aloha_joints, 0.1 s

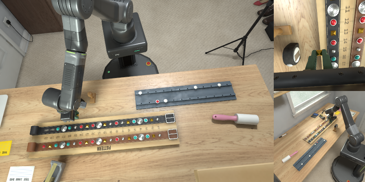R joints 29 54 73 0 53 -113, 530 -339 90, -1 1 -100, 99 -12 -1, 14. Torso joints 450. Base. Camera 870 -47 928, -43 5 -90, 21 98 -5
[0.512, 0.946, 1.273, 0.002, 0.928, -1.964, 0.13, 0.450, 0.000, 0.000, 0.000]

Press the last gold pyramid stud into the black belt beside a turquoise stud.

[0.582, 1.017, 1.120, -0.002, 1.007, -2.031, 0.00, 0.450, 0.000, 0.000, 0.000]
